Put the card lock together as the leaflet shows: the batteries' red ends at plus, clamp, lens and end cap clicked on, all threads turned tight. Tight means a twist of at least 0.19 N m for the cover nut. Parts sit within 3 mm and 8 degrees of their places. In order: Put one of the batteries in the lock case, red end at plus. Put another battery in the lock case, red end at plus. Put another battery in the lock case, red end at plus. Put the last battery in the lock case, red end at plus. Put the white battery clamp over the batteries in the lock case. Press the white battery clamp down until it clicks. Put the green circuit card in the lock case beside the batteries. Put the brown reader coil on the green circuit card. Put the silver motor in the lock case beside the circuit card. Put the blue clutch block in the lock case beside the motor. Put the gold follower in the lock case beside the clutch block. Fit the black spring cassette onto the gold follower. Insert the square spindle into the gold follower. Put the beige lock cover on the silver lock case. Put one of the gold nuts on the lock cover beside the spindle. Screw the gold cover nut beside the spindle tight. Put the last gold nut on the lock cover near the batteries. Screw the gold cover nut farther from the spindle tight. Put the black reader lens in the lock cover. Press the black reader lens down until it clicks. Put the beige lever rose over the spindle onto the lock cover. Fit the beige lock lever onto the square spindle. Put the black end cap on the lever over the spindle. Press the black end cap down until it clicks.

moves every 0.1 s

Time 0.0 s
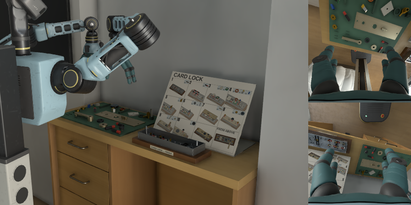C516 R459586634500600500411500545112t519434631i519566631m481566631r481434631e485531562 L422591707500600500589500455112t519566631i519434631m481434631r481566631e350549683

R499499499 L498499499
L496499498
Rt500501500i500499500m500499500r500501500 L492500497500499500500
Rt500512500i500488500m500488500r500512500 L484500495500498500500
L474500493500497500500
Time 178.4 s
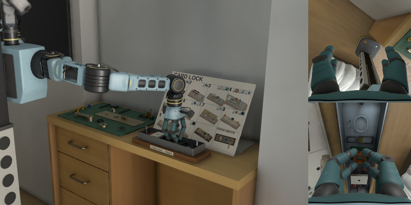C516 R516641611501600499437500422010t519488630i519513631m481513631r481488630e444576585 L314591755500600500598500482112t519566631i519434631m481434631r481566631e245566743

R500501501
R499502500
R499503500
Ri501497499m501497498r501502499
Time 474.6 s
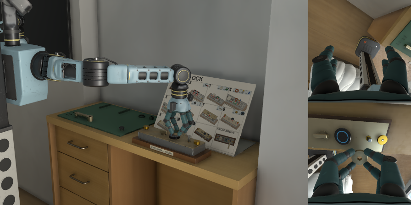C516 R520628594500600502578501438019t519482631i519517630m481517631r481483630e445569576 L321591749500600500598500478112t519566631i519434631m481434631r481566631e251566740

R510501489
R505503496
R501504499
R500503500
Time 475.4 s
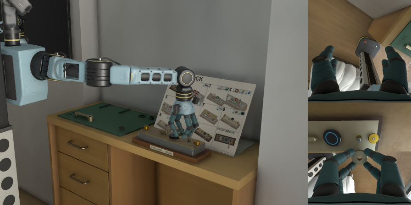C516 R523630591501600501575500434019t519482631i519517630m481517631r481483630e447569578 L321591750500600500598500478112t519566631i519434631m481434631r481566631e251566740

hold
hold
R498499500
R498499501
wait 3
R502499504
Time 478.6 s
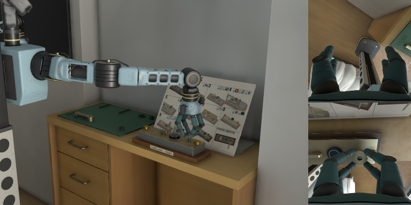C516 R530632599501600502575500434019t519483630i519517630m481517631r481483631e454572586 L321591749500600500598500478112t519566631i519434631m481434631r481566631e251566740

R498501500
R498501499
hold
hold
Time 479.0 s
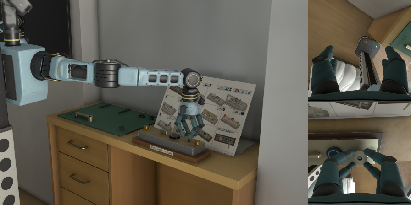C516 R530633599501600502575500434019t519483630i519517630m481517631r481483631e453572586 L321591749500600500598500478112t519566631i519434631m481434631r481566631e251566740

hold
R498502500
R498505500
R499508500
R499509500
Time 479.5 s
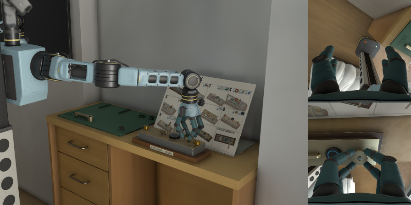C516 R529634599501600502575500433019t519483630i519517630m481517631r481483631e454572586 L321591749500600500598500478112t519566631i519434631m481434631r481566631e251566740

R499509500
R499508500t500501500i500498499m500498499r500501500
R499505500t500501500i500499500m500499500
Rt500499500i500501500m500501500r500499500
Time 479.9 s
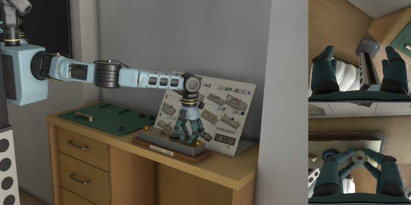C516 R530637599501600502575500434019t519483631i519517630m481517631r481483631e454572587 L321591749500600500598500478112t519566631i519434631m481434631r481566631e251566740

Rt500497500i500503500m500504500r500497500
Rt500494500i500505500m500506500r500494500
Rt500494500i500507500m500508500r500493500
R498499499i500505500m500505500
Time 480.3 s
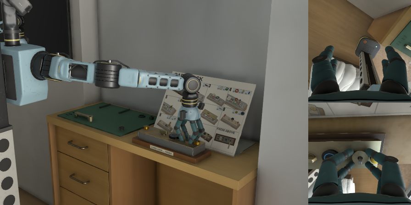C516 R530638600501600502575500434028t519478631i519522631m481522631r481478631e454572587 L321591750500600500598500478112t519566631i519434631m481434631r481566631e251566740

hold
Rt500499500
R499495500
R499490500
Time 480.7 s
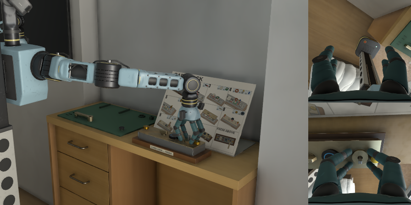C516 R529637599501600502575500434033t519476631i519525631m481525631r481475631e454572586 L321591749500600500598500478112t519566631i519434631m481434631r481566631e251566740

R499482500
R498476499
R498478499
R499485499
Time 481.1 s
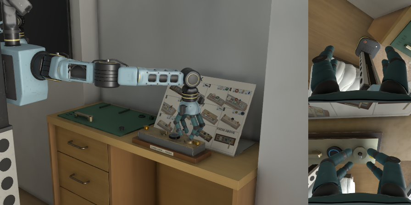C516 R529631599501600502575500434033t519475631i519525631m481525631r481475631e453572586 L321591749500600500598500478112t519566631i519434631m481434631r481566631e251566740

R499493500
hold
hold
hold
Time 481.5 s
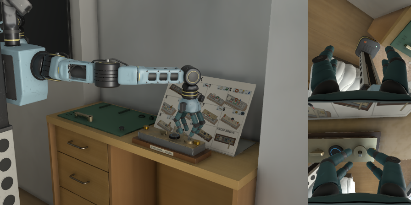C516 R529630599501600502575500434033t519475631i519525631m481525631r481475631e453571586 L321591750500600500598500478112t519566631i519434631m481434631r481566631e251566740

R488496509500504500500t500503500i500497500m500496500r500503500
R475494521500509500500t500505499i500491498m500490497r500509498e486496481
R460493535500515500500t500503500i500497500m500497500r500503500e478494474
R448493545500519500500t500507498i500489497m500488496r500512497e477495474
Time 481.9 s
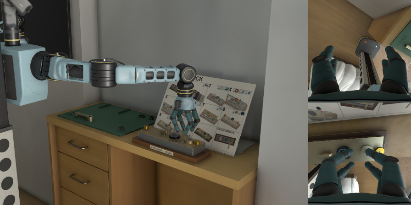C516 R524629605502600501569499428025t519479630i519520630m481519630r481480630e450570581 L321591749500600500598500478112t519566631i519434631m481434631r481566631e251566740

R442495551501521501500t500499501i500502501m500502501r500499501
R439496553501522501500r500497501
R438497554501523501500i500505502
R438498554501523501500
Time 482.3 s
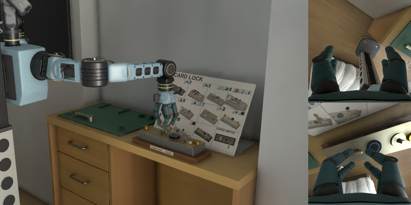C516 R505627621503600500550499413026t519479631i519520630m481520631r481480631e443568574 L321591750500600500598500478112t519566631i519434631m481434631r481566631e251566741

R438499554501523502500
R438500554501523502500e503503502
R438500554501523502500
R438500554501522501500
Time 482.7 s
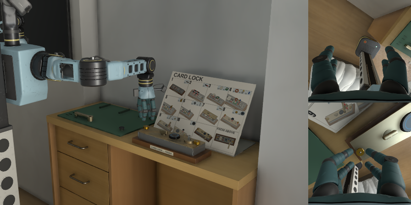C516 R485627639502600500526499404027t519478631i519521631m481521631r481478631e443568574 L321591750500600500598500478112t519566631i519434631m481434631r481566631e251566740

R438500554501522501500
R438501554501522502500
R439502555501523502500
R439502555501523502500
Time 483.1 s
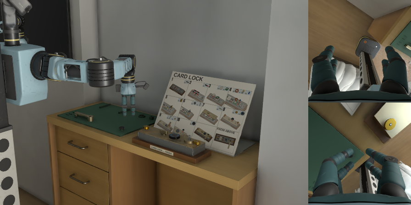C516 R466628656502600500502500400027t519478631i519521631m481521631r481478631e450570582 L321591750500600500598500478112t519566631i519434631m481434631r481566631e251566740

R439502555501523501500
R439502555501523501500
R439503554501523501500
R439504553501522501500e525516574
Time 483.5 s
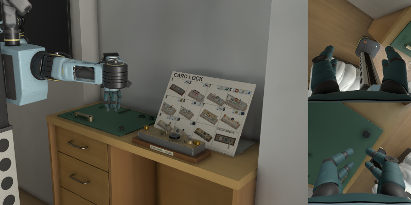C516 R446628674502600499476500403027t519478631i519521631m481521631r481478631e461576600 L321591750500600500598500478112t519566631i519434631m481434631r481566631e251566740

R438505553501522501500
R439506552501522501500
R439507552501522501500
R440509551501522501500
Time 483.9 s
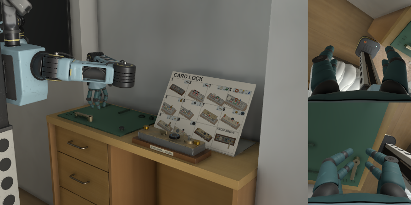C516 R427630691501600499452500412027t519478631i519521631m481521631r481478631e465581626 L321591750500600500598500478112t519566631i519434631m481434631r481566631e251566740

R446511546501520501500
R454513539501517501500
R467513527501512501500
R480512516
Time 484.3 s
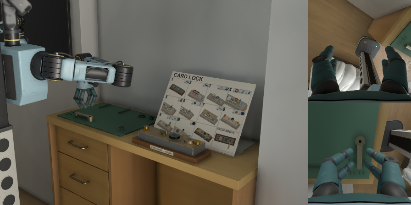C516 R411634705500600499436499423027t519478631i519521631m481521631r481478631e461585648 L320591750500600500598500478112t519566631i519434631m481434631r481566631e251566740

R491510507
R497507502501501500500
R499505500501501500500
hold
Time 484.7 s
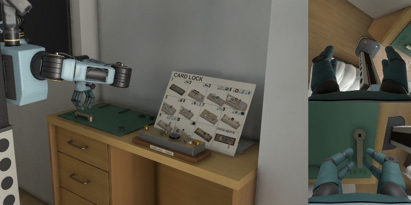C516 R408637707500600500434500425027t519478631i519521631m481521631r481478631e459587651 L320591750500600500598500478112t519566631i519434631m481434631r481566631e251566740

hold
hold
R500500499
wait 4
R501500498
hold
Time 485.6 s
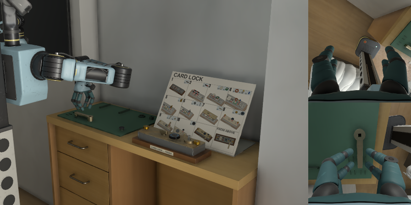C516 R408638707500600500433500426027t519478631i519521631m481521631r481478631e459587650 L320591750500600500598500478112t519566631i519434631m481434631r481566631e251566740

hold
hold
hold
R501509498
R502517497
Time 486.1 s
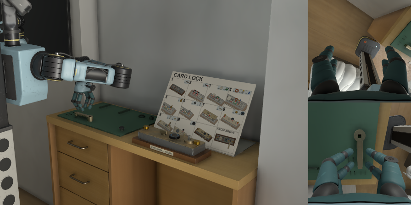C516 R409639707500600500433500426027t519478631i519521631m481521631r481478631e459587650 L320591750500600500598500478112t519566631i519434631m481434631r481566631e251566740

R502522497
R502521497500499500500
R501518498
R500514498
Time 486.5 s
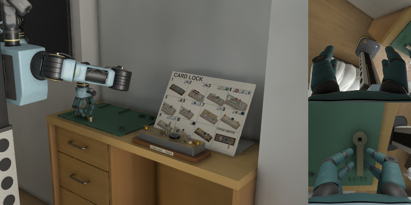C516 R409646707500600500434500425027t519478631i519521631m481521631r481478631e459590649 L320591750500600500598500478112t519566631i519434631m481434631r481566631e251566740

R500509498
R500505499501500500500
hold
R500501499
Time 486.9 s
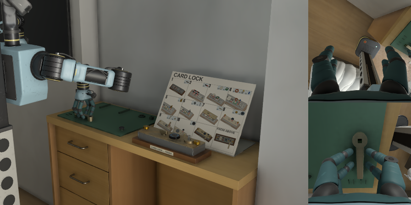C516 R409648706500600500434500425027t519478631i519521631m481521631r481478631e459591648 L320591750500600500598500478112t519566631i519434631m481434631r481566631e251566740

hold
Rt500505500i500495500m500496500r500505500
hold
Rt500505500i500495500m500496500
Rt500505500i500495500m500496500r500505500
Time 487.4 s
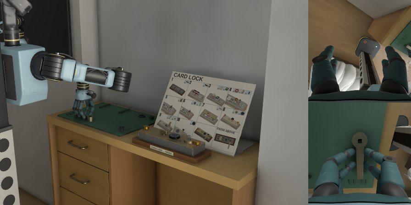C516 R409648706500600500434500425019t519483631i519517631m481518631r481482631e459591648 L320591750500600500598500478112t519566631i519434631m481434631r481566631e251566740

Rt500505500i500495500m500496500r500505500
Rt500505500i500500499m500496500
Rt500502499i500498499m500499499r500501499
Rt500509496i500485494m500487495r500512495
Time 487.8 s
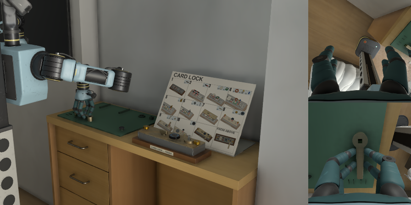C516 R409648706500600500434500425016t519486631i519517631m481517631r481485631e459591648 L320591750500600500598500478112t519566631i519434631m481434631r481566631e251566740

Rt500516492i500473487m500475488r500523488
Rt500520490i500467482m500469483r500530483
hold
hold
R500497499
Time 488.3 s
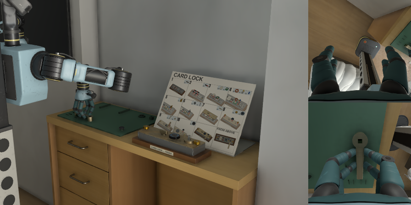C516 R409648706500600500434500425012t519487630i519515631m481514631r481487630e459591648 L320591750500600500598500478112t519566631i519434631m481434631r481566631e251566740

R500494499
R500491499
R500488499
R500486499
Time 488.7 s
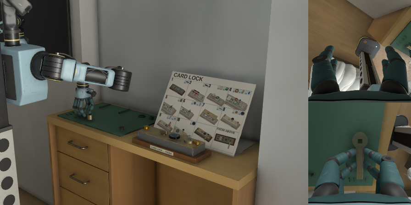C516 R409645707500600500434500425012t519487630i519515631m481514631r481487630e459590648 L320591750500600500598500478112t519566631i519434631m481434631r481566631e251566740

R500484499
R500487499
R500490499
hold
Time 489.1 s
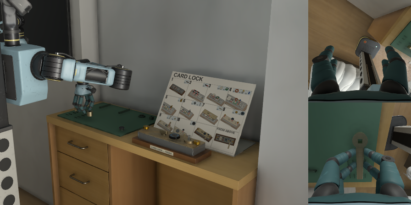C516 R409641707500600500434500425012t519487630i519515631m481514631r481487630e460589649 L320591750500600500598500478112t519566631i519434631m481434631r481566631e251566740

hold
hold
hold
R510494488500496500500
R521488477500491500500
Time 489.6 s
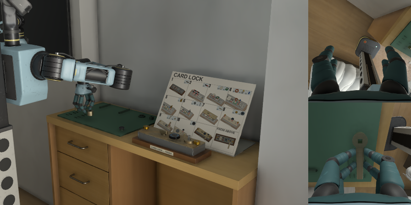C516 R411640705500600500435500424012t519487630i519515631m481514631r481487630e460588648 L320591750500600500598500478112t519566631i519434631m481434631r481566631e251566740

R536485461500485500500
R547485450500480500500
R555487443499477500500
R559489441499476500500
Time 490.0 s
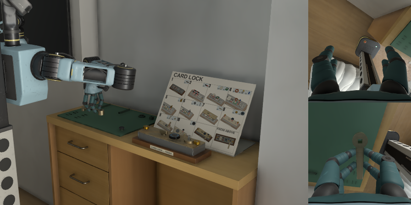C516 R426636690500600501453501412012t519487630i519515631m481514631r481487630e465584628 L321591750500600500598500478112t519566631i519434631m481434631r481566631e251566740

R559490441499475500500
R560491441499475499500
R558492439499475499500
R557492438499476499500
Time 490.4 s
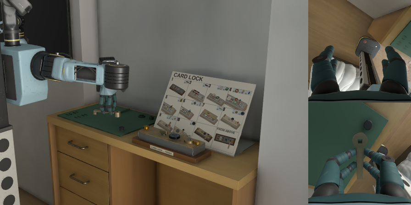C516 R445633671500600500480500402012t519487630i519515631m481514631r481487630e460576599 L321591750500600500598500478112t519566631i519434631m481434631r481566631e251566740

R556492436499476499500
R555492436499475499500e459483443
R555493436499475499500e459485453
R556493437499475499500e463490463
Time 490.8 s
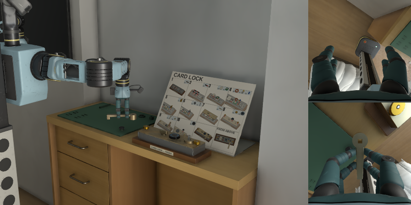C516 R464631651500600500507500400012t519487630i519515631m481514631r481487630e447569579 L321591750500600500598500478112t519566631i519434631m481434631r481566631e251566740

R557494437499476499500e467491470
R557494437499475499500e474494479
R557494437499475499500e480496485
R557494438499475499500
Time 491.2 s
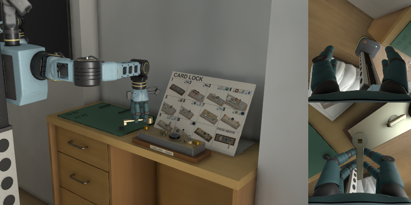C516 R483629631500600500535500406012t519487630i519515631m481514631r481487630e438567570 L321591750500600500598500478112t519566631i519434631m481434631r481566631e251566740

R557494438499476499500
R557494438499476499500
R558494438499475499500
R557495439499476498500e512505508
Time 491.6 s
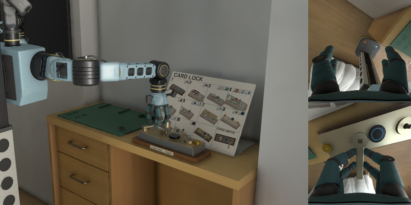C516 R502627611500600500559500419012t519487630i519515631m481514631r481487630e437566570 L321591750500600500598500478112t519566631i519434631m481434631r481566631e251566740

R551495446500478498500
R543496454500481498500
R531497466499486499500
R520498477499491499500
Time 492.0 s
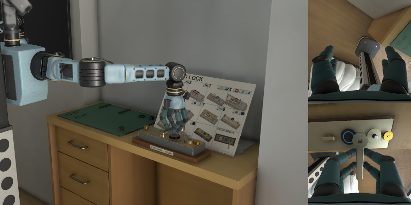C516 R515626597500600500574500433012t519487630i519515631m481514631r481487630e442568573 L321591749500600500598500478112t519566631i519434631m481434631r481566631e251566740

R511500488499495499500
R504502495
R501503498
R499503500
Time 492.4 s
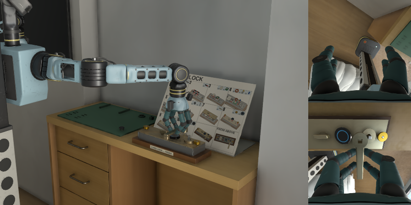C516 R518627595501600500576499435012t519487630i519515631m481514631r481487630e443568575 L321591749500600500598500478112t519566631i519434631m481434631r481566631e251566740

R499502500
hold
R499500500500500499500
hold
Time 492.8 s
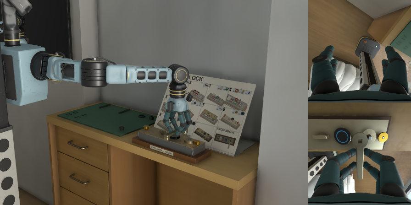C516 R518628595501600500576499435012t519487630i519515631m481514631r481487630e443568575 L321591750500600500598500478112t519566631i519434631m481434631r481566631e251566740

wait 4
R498498500
hold
hold
R498498500m500470483r500528485
hold
hold
hold
R501499497
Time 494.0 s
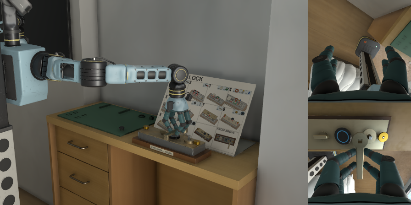C516 R517628595502600500576499435012t519487630i519515631m481514631r481487630e443568574 L321591749500600500598500478112t519566631i519434631m481434631r481566631e251566740

R504499495500501500500
R508500492499501500500
R509500491499502500500
R509500491
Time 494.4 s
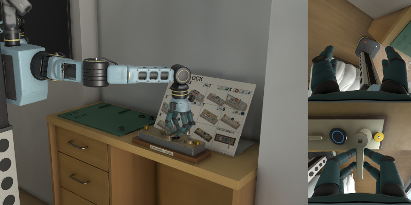C516 R520628593501600499575499434012t519487630i519515631m481514631r481487630e445569576 L321591749500600500598500478112t519566631i519434631m481434631r481566631e251566740

R507499492499501499500
R504500495
R502501497
R500502499
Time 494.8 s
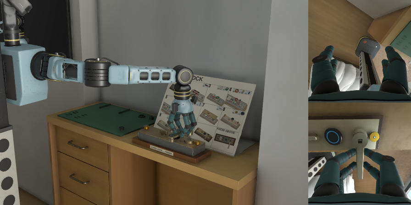C516 R522629591502600499575498434012t519487630i519515631m481514631r481487630e446569577 L321591749500600500598500478112t519566631i519434631m481434631r481566631e251566740

hold
R499502500
hold
R499502500
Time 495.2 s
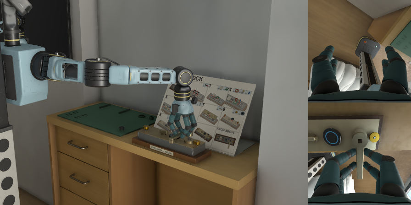C516 R522630591502600498575497434012t519487630i519515631m481514631r481487630e446569577 L321591749500600500598500478112t519566631i519434631m481434631r481566631e251566740

hold
R498500500
hold
R497499499
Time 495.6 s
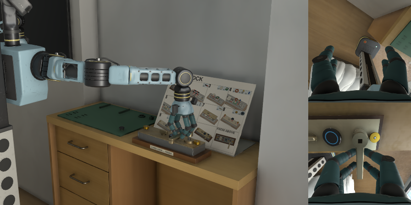C516 R522630591502600498575497434012t519487630i519515631m481514631r481487630e446569577 L321591749500600500598500478112t519566631i519434631m481434631r481566631e251566740

R498500499
hold
R500500499
hold
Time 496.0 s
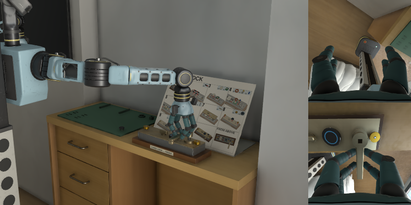C516 R522630591502600498575497434012t519487630i519515631m481514631r481487630e446569577 L321591749500600500598500478112t519566631i519434631m481434631r481566631e251566740

R500499500
R499499501
hold
R498500501
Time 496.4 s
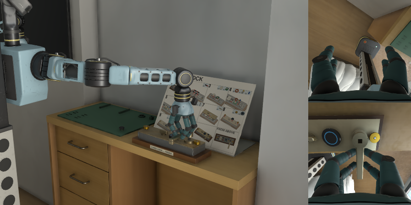C516 R522631591502600498575497434012t519487630i519515631m481514631r481487630e446569577 L321591749500600500598500478112t519566631i519434631m481434631r481566631e251566740

R498501500
hold
hold
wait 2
R499502499t500523488i500462475m500464476r500534479
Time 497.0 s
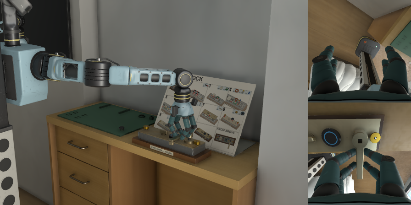C516 R522631591502600498575497434012t519487630i519515631m481514631r481487630e446569577 L321591749500600500598500478112t519566631i519434631m481434631r481566631e251566740

R499505499t500524487i500461473m500462474r500536477
R498507500m500462473r500536476
R498507500t500519491i500469482m500470482r500529484
Rt500507498i500488496m500489496r500510496
